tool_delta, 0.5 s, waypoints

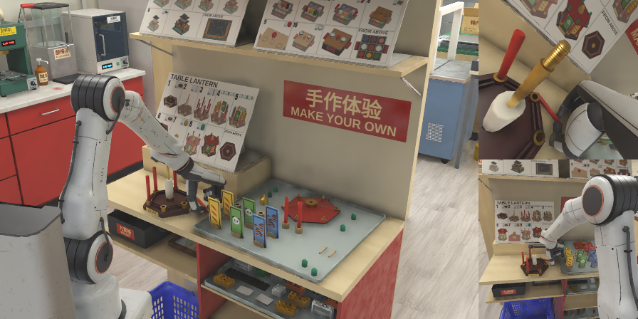R -106 832 1496, 9 99 -12, 78 1 63, 0, tips 25 51 154, 26 79 156, 10 63 92, -15 60 82, -31 58 74. Base. Camera 831, 0 39 92, 100 0 0

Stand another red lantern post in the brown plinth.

R498499486500500500500t500503498i501499499m500500500r500500500l501499500 B500500500
